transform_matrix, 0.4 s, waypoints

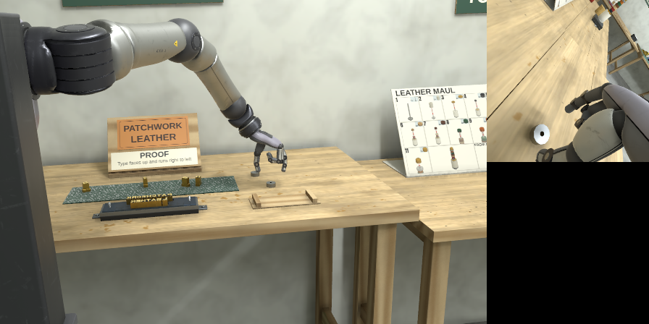R 491 -549 49, -1 0 -100, -17 -99 0, 38, tips 13 4 104, 13 73 105, 6 37 62, -9 34 55. Base. Camera -750 -312 435, 95 -12 -28, -14 -99 -3
matrix: 0.986 -0.169 -0.007 0.491 -0.169 -0.986 0.003 -0.549 -0.008 -0.002 -1.000 0.049; gripper: 0.038; thumb: 0.013 0.004 0.104; index: 0.013 0.073 0.105; middle: 0.006 0.037 0.062; ring: -0.009 0.034 0.055
base: 0.000 0.000 0.000

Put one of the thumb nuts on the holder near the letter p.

matrix: 0.984 -0.178 -0.004 0.490 -0.178 -0.984 -0.003 -0.549 -0.003 0.004 -1.000 0.022; gripper: 0.029; thumb: 0.013 0.010 0.104; index: 0.013 0.066 0.105; ring: -0.008 0.034 0.054
